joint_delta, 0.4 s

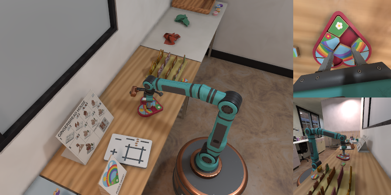R joints 23 -4 109 0 75 -26, 565 -210 50, 0 0 -100, -5 100 0, 57. Base. Camera 454 975 1453, 7 -66 -75, -99 -12 1

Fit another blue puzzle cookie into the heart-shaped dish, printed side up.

R499500506500494501499 B500500500
